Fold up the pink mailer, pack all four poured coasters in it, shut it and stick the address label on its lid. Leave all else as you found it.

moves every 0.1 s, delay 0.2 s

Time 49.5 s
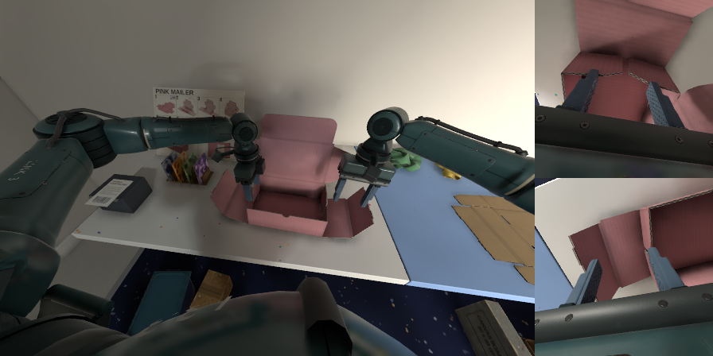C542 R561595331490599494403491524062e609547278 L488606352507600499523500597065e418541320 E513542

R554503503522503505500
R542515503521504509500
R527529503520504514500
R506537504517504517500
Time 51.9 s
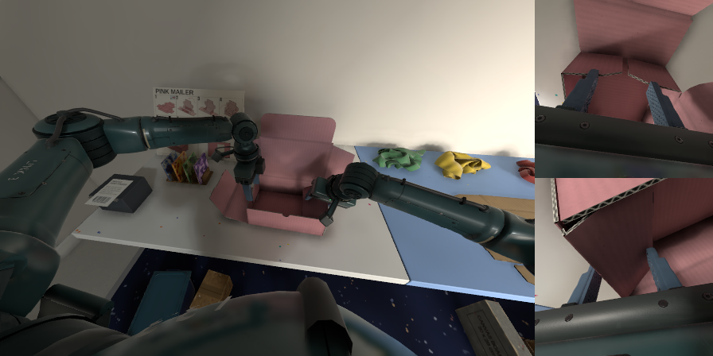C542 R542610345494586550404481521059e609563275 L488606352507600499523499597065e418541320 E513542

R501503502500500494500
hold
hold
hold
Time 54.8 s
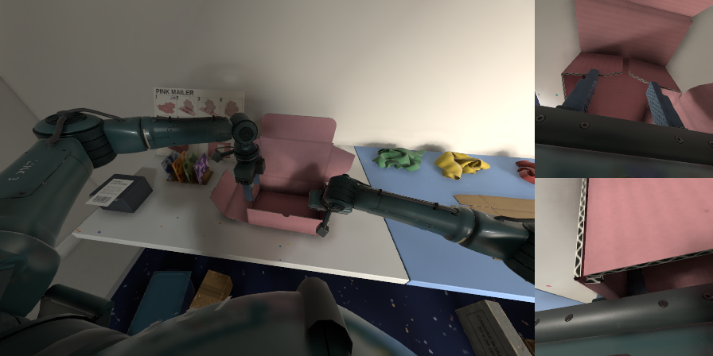C542 R548619345511587549402500522010e605564279 L488606352507600499523499597065e418541321 E513542

R503518503499499496500
R505519503499499494500 L499510499
R506519503501500493500 L499507499500500501500
R505519504501501494500 L498495498503499500500
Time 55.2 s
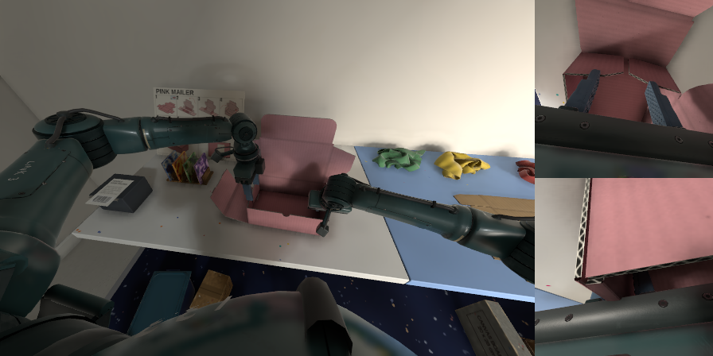C542 R548619345512588547402503520024e604563279 L488606352507600499523500597062e418541321 E513542

R504518504501501497500 L495480498506496499500
R502515504503501501500 L486471502506485496500
R500512505504501504500e503503496 L476474506503474493500
R500511505503501504500 L469487509500467490500
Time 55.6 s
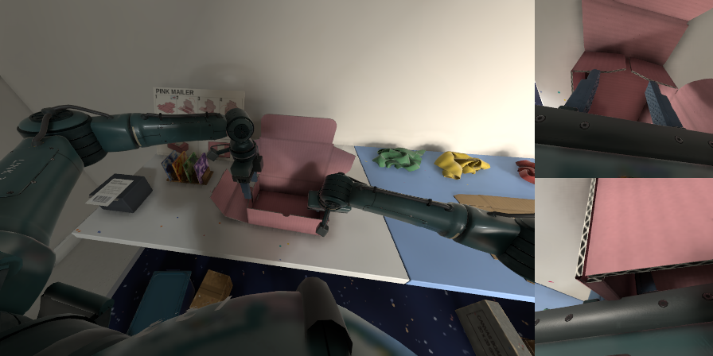C542 R549619345515588546402507520024e603563280 L486600351508600505518494598062e415539319 E513542

R500510505503501503500 L466497511497464489500e466501478
L465502512495462489500e467502476
R502510504 L465502512495462489500e472503477
L465503512495463489500e472505475
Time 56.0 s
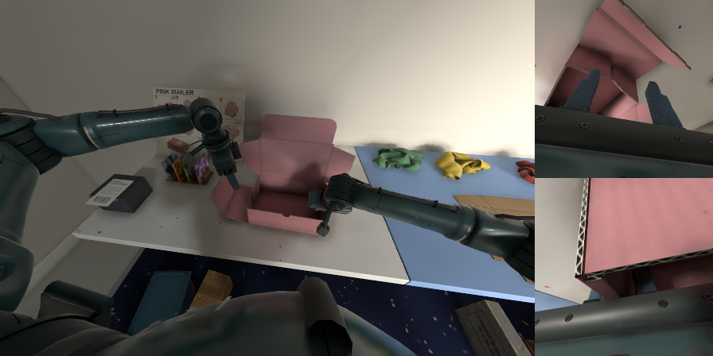C542 R548620345510587548402500520024e605563279 L473595354518598511468496595062e401538311 E513542

L465502513495463489500e475504475
L465502513495463489500e477503476
L466504512495463488500e480503475
L469511511496465486500
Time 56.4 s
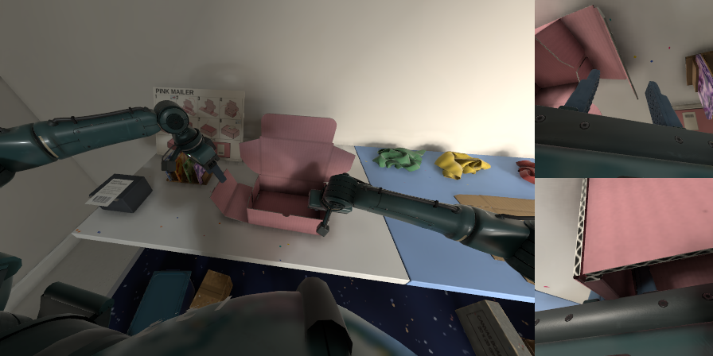C542 R548619345510587548402500520024e605563279 L457595358527595517423511563062e389539301 E513542

L476521509496470482500
L493536505498481478500
L510544501501491476500
L525530496501497480500
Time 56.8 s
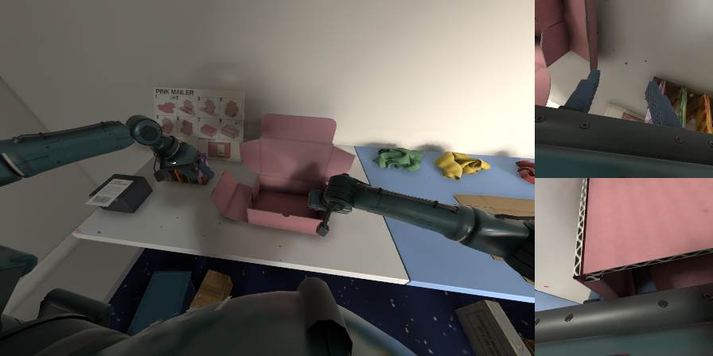C542 R548619345510587548402500520024e605563279 L445601362538588527408534520062e381542290 E513542

L536509493500499485500
L543496492498501484500
L544495492496501482500
L541497493497501486500e509504513
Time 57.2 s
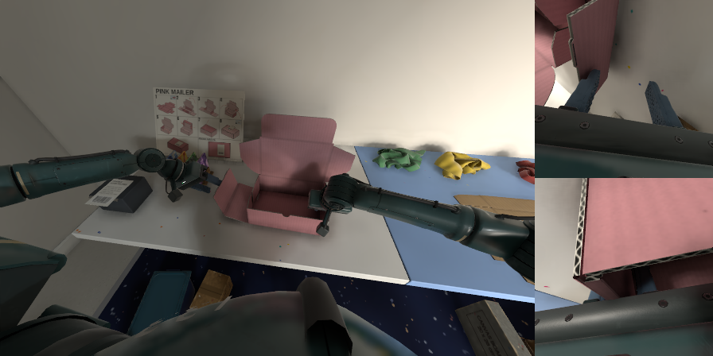C542 R548619345510587548402500520024e605563279 L456611360559575530420557515062e380546288 E513542

L539499495499501493500e511501516
L536499496e512503516
L534501496499500500500e513501517
L532498496
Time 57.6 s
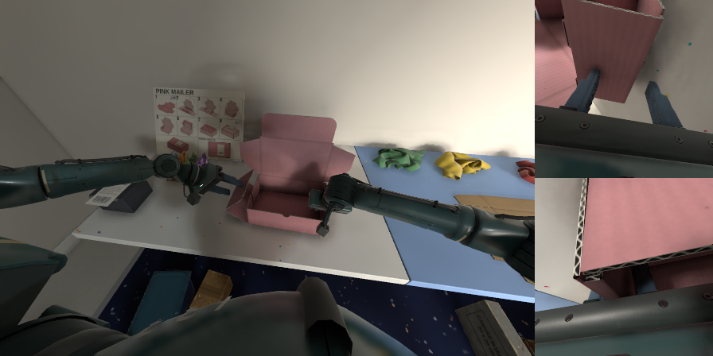C542 R548619345510587548402500521024e605563279 L473609357571565528430570514062e383548293 E513542

L531494496500500501500
L529494495501500503500
L526496496501500507500
L520503498504499516500
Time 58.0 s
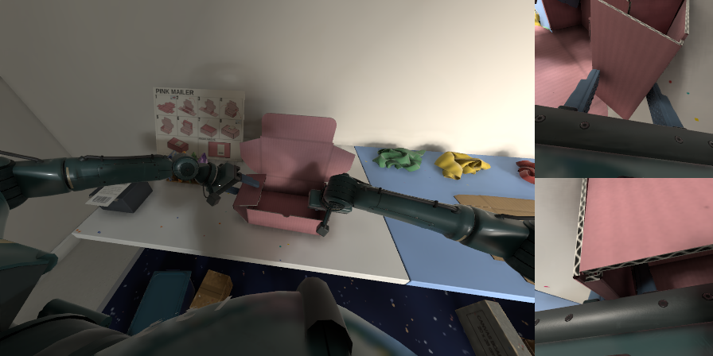C542 R548619345510587548402500521024e605563279 L486607355570565528430570514063e389548300 E513542

L512510502508498526500
L507514505512497533500
L506517507513497535500e548493532
L504516507512498532500e551491529
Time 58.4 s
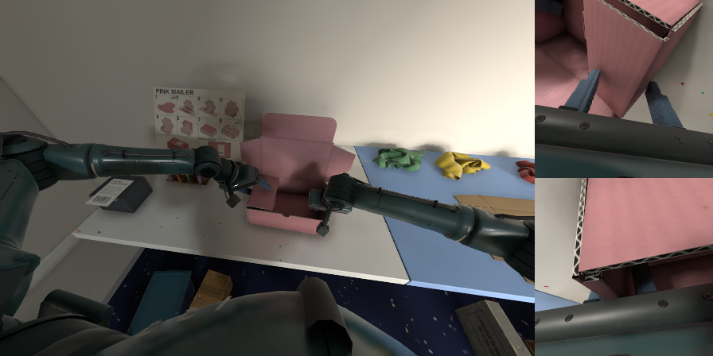C542 R548619345510587548402500521024e605563279 L494608354549580534413546518062e398545309 E513542

Re500507498 L502515505510498527500e546495522
L501510503506499516500
L500505502502500506500
hold
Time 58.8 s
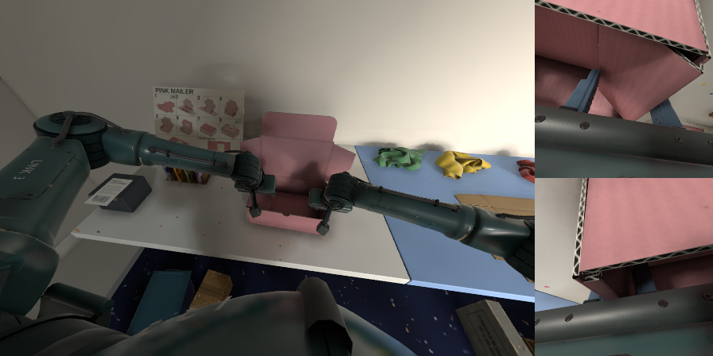C542 R548619345510587547402500521024e604563279 L495613356511587549402502519063e417541320 E513542

hold
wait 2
L500502502
L500503502
hold
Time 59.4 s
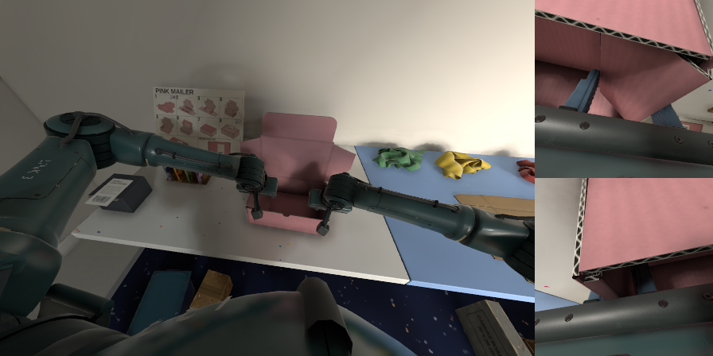C542 R548619345510587548402500521024e604563279 L495614356510586549402500520063e420541321 E513542

L500502502
hold
hold
hold
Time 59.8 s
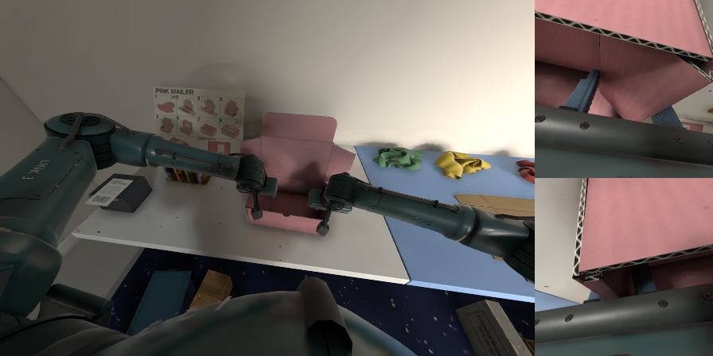C542 R548619345510587548402500521024e604563279 L495614356510587549402500520063e420541321 E513542

L496502503500499501490
L492504504500499501490
L491506503500500500490
L491507503500500500490
L492506503500500500460
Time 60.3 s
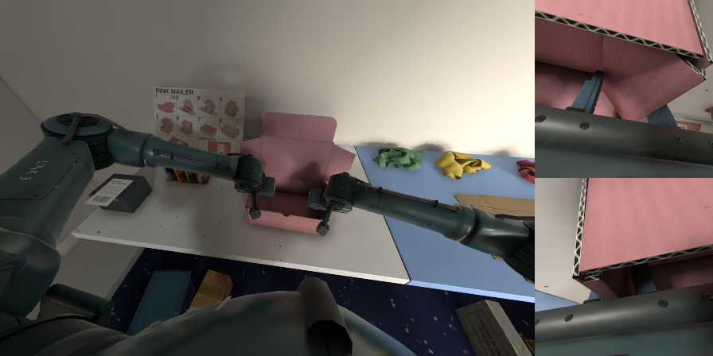C542 R548619345510587548402500521024e604563279 L493615357509587549402500519051e419542321 E513542

L492506503500500501465
L492506503
L493506503
L496507502
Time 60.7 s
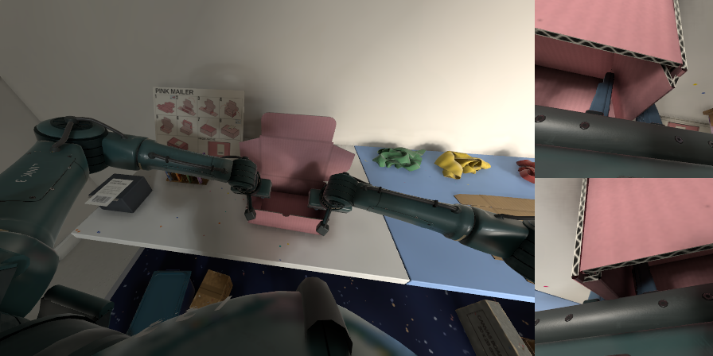C542 R548619345510587548402500521024e604563279 L490617357510586549402500520023e416543319 E513542

L500509501
L500513501499500500500
L500517501
L501520501499500500497
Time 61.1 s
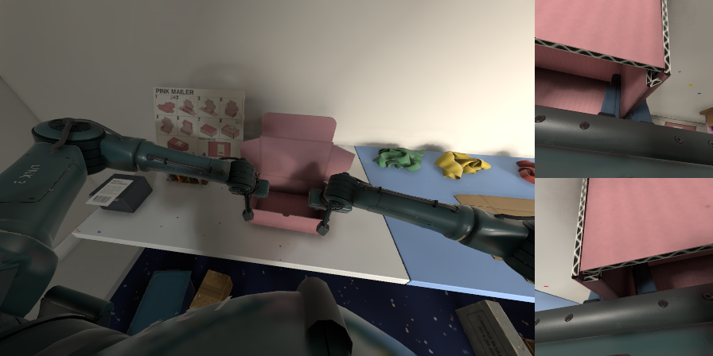C542 R548619346510587548402500521024e604563279 L489617358509586550402499519010e415543319 E513542

L501520500
L501522500
L501523500
hold
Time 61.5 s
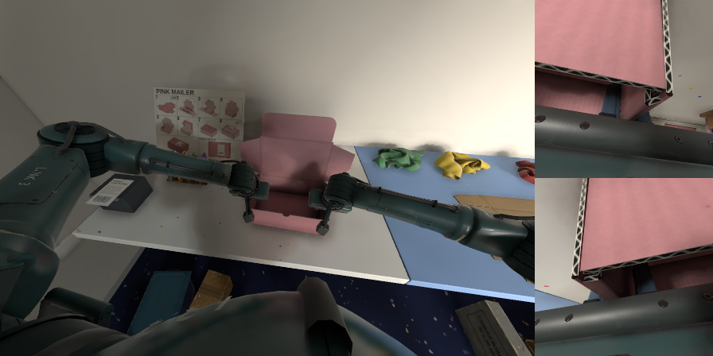C542 R548619346510587548402500521024e604563279 L489620358509586551402499519009e416545320 E513542

L501521500499500500503
L501520501499500499497
hold
hold
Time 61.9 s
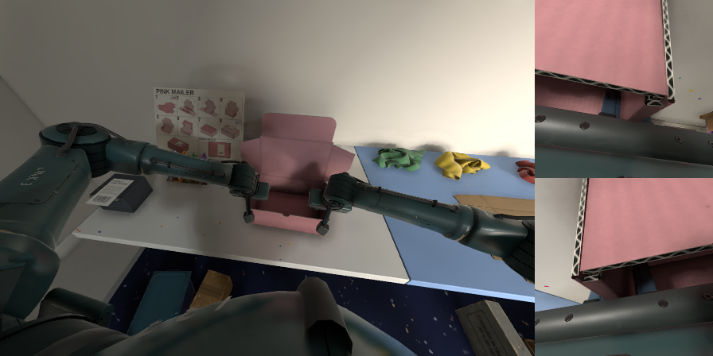C542 R548619346510587548402500521024e604563280 L489620358509587549402499519012e416545320 E513542

hold
R502510501501500500540 L501518502501500502540e506506502
R502510501502500500540 L499518502502500504540e508504503
R502510501502500500540 L498519502502500505540
R502511501501500499540 L497520503503500507540
